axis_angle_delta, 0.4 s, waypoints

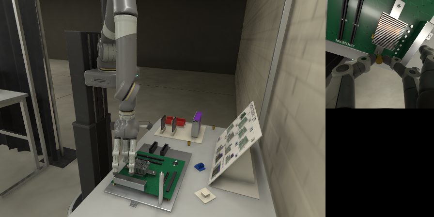R 320 -323 89, 1 -6 -100, 34 -94 6, 13, tips 0 -21 176, 30 97 176, 0 15 178, -30 94 176. Base. Camera 674 -950 566, -29 89 -34, 95 32 3

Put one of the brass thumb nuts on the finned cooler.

position: 0.1 0.1 -1.2; rotation: -0.73 0.69 0.02 2.4; gripper: 0.0; thumb: 0.0 0.6 -0.2; index: 0.0 0.0 0.0; middle: 0.0 -0.9 -0.3; ring: 0.0 0.0 0.0
base: 0.0 0.0 0.0
